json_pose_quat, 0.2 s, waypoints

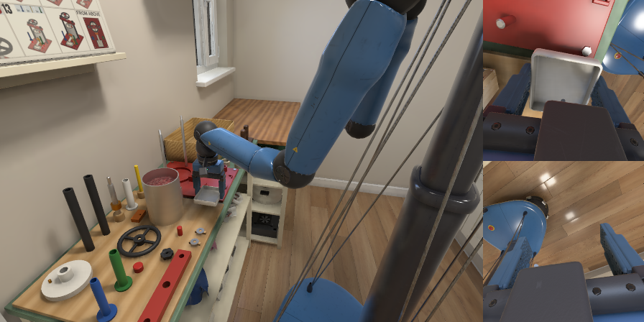R 323 -466 142, 0 0 -100, 0 -100 0, 94. L 498 129 53, 0 0 -100, -94 -33 0, 79. Base. Camera 26 682 557, 47 -75 -47, -85 -53 1
{"right": {"position": [0.323, -0.466, 0.142], "rotation": [0.000, 1.000, 0.000, 0.001], "gripper": 0.094}, "left": {"position": [0.498, 0.129, 0.053], "rotation": [0.002, -0.816, 0.578, 0.001], "gripper": 0.079}, "base": [0.000, 0.000, 0.000]}

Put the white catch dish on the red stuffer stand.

{"right": {"position": [0.323, -0.467, 0.142]}, "left": {"position": [0.515, 0.079, 0.055], "rotation": [0.001, -0.816, 0.578, 0.000], "gripper": 0.070}}
